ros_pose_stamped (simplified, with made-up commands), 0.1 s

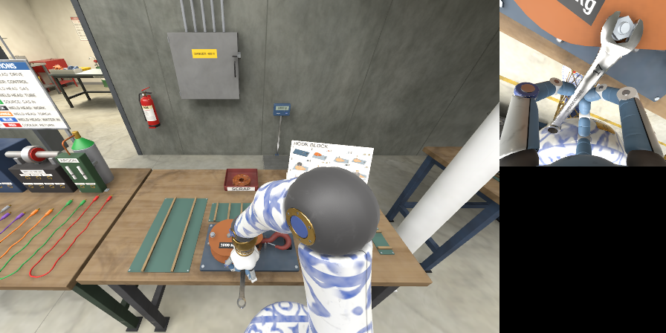R 324 165 66, 1 1 -100, -1 -100 -1, 12, tips 0 -21 133, 5 8 133, -8 8 132. Base. Camera 27 149 745, 80 0 -60, -1 -100 0
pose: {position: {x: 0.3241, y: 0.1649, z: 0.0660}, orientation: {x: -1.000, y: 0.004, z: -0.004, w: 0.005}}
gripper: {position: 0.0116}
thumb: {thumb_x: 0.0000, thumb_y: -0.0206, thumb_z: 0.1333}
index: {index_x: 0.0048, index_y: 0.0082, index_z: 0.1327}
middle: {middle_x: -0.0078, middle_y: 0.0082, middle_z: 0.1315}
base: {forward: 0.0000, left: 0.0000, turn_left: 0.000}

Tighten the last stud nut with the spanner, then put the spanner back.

pose: {position: {x: 0.3256, y: 0.1659, z: 0.0663}, orientation: {x: -1.000, y: 0.003, z: -0.004, w: 0.004}}
gripper: {position: 0.0000}
thumb: {thumb_x: 0.0000, thumb_y: -0.0160, thumb_z: 0.1311}
index: {index_x: -0.0004, index_y: -0.0032, index_z: 0.1259}
middle: {middle_x: -0.0011, middle_y: 0.0017, middle_z: 0.1257}
base: {forward: 0.0000, left: -0.0001, turn_left: 0.000}
